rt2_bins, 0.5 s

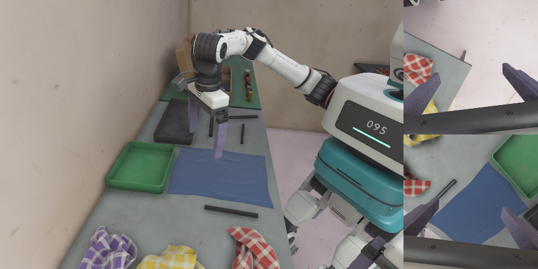R 529 -247 226, 0 0 -100, 0 -100 0, 128. L 510 254 206, 0 0 -100, 0 100 0, 128. Base. Camera 810 197 624, -42 -69 -58, -87 50 4

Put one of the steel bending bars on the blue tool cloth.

0 128 128 128 128 128 128 0 128 128 128 128 128 128 0 147 125 66
